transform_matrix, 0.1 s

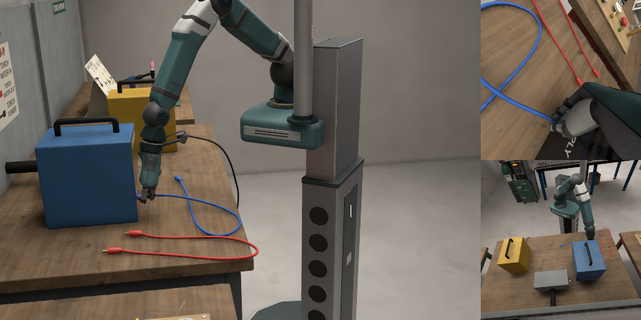R 301 430 913, 40 -33 -86, -34 81 -47, 5, tips 15 35 125, 22 51 126, 3 59 125. Base. Camera -631 1585 1507, 46 -83 -32, -88 -47 -3
matrix: -0.851 -0.338 0.401 0.301 -0.478 0.815 -0.328 0.430 -0.217 -0.471 -0.855 0.913; gripper: 0.005; thumb: 0.015 0.035 0.125; index: 0.022 0.051 0.126; middle: 0.003 0.059 0.125
base: 0.000 0.000 0.000

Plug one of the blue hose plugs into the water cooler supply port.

matrix: -0.846 -0.346 0.405 0.301 -0.487 0.810 -0.326 0.430 -0.215 -0.473 -0.854 0.913; gripper: 0.000; thumb: 0.017 0.055 0.116; index: 0.020 0.043 0.120; middle: 0.004 0.056 0.122
